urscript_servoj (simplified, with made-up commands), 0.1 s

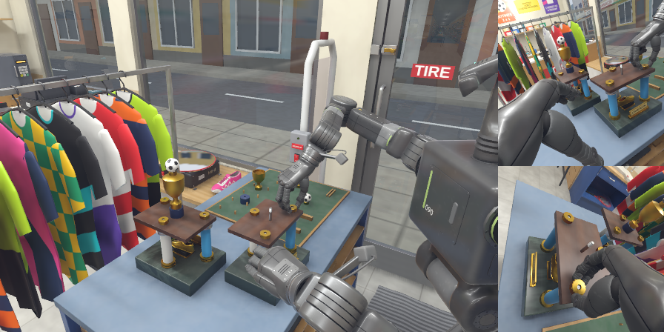R joints 111 58 -101 129 74 -64 54, 407 -156 1102, 0 0 -100, 92 40 0, 17, tips 12 30 124, 24 62 125, 6 63 126, -10 43 56, -22 42 51. L joints 53 51 -32 97 110 -67 -12, 475 175 1138, -10 -56 -82, -64 67 -38, 96, tips 15 12 123, 21 -106 124, 4 -106 125, -13 -107 122, -28 -104 102. Torso joints 354. Base. Camera 563 691 1606, -3 -91 -40, -100 3 0
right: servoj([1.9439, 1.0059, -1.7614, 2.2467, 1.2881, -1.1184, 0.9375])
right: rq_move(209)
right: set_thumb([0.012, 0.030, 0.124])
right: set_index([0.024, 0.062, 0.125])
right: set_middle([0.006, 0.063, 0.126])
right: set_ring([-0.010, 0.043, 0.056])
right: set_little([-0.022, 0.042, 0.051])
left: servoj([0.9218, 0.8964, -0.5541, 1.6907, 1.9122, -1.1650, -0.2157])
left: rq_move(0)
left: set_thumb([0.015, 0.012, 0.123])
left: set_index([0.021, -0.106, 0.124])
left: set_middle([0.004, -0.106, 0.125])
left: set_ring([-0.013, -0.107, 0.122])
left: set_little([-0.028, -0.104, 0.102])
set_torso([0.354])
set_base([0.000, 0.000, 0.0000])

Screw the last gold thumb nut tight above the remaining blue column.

right: servoj([1.9848, 0.9535, -1.7979, 2.2707, 1.2222, -1.2155, 1.1871])
right: rq_move(250)
right: set_thumb([0.020, 0.052, 0.116])
right: set_index([0.022, 0.052, 0.122])
right: set_middle([0.005, 0.050, 0.121])
right: set_ring([-0.010, 0.044, 0.055])
right: set_little([-0.022, 0.041, 0.051])
left: servoj([0.9231, 0.8960, -0.5543, 1.6907, 1.9119, -1.1653, -0.2145])
set_base([0.000, 0.000, 0.0003])
